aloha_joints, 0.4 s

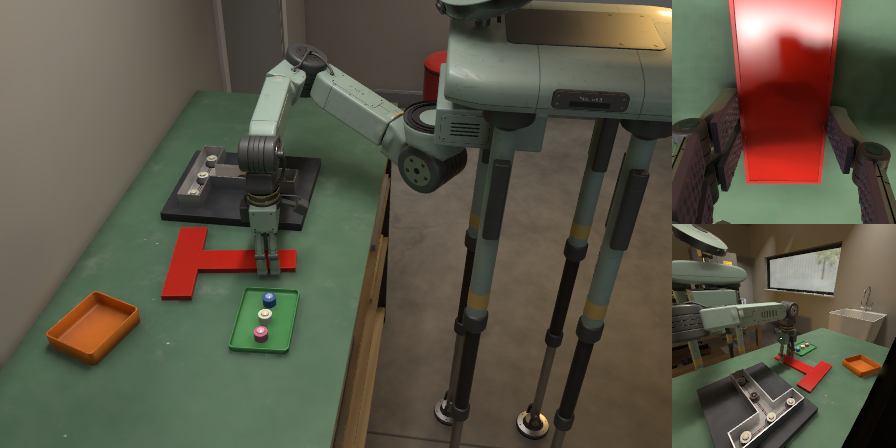R joints 33 107 -79 126 -70 89 -95, 538 201 21, 0 -1 -100, 16 -99 1, 58. Torso joints 596. Base. Camera 217 1263 943, 13 -78 -61, -99 -16 -1
[0.582, 1.866, -1.385, 2.199, -1.219, 1.549, -1.662, 0.48, 0.596, 0.000, 0.000, 0.000]

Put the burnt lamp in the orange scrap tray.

[0.583, 1.864, -1.390, 2.203, -1.226, 1.544, -1.661, 0.63, 0.596, 0.000, 0.000, 0.000]
